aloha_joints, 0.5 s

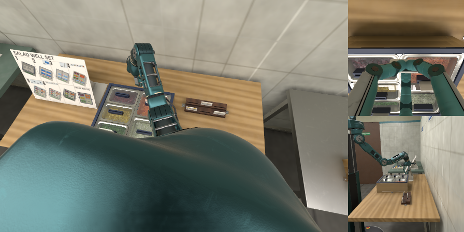R joints -46 37 75 21 -80 150, 424 418 192, -4 -2 -100, -19 -98 2, 2, tips 0 -8 151, 6 4 151, -11 6 152. Torso joints 775. Base. Camera 82 29 846, 35 20 -91, 49 -87 0
[-0.806, 0.647, 1.308, 0.373, -1.390, 2.624, 0.01, 0.000, -0.008, 0.151, 0.006, 0.004, 0.151, -0.011, 0.006, 0.152, 0.775, 0.000, 0.000, 0.000]

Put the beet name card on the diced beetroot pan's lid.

[-1.024, 0.695, 1.247, 0.264, -1.317, 2.824, 0.00, 0.000, -0.001, 0.148, -0.002, -0.001, 0.146, 0.001, 0.000, 0.146, 0.775, 0.000, 0.000, 0.001]
